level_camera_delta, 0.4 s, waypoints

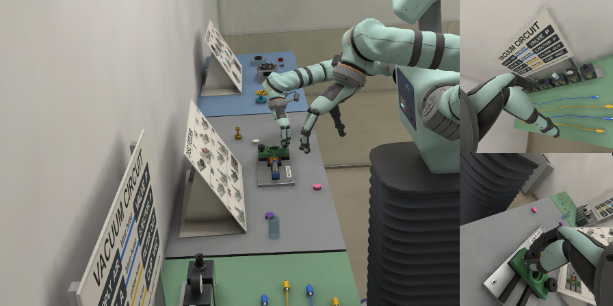R 130 850 1842, -2 100 1, 10 2 -100, 18, tips 13 24 104, 20 55 105, 5 54 105. L 151 481 1042, 0 100 0, 83 0 56, 81, tips 13 10 103, 18 -89 104, 3 -90 105. Base. Camera 922, -3 43 90, 100 7 0

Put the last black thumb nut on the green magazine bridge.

R500508500500500500485t501511497i499494499m500496499 L500500500500500500500t500500500 B500500500
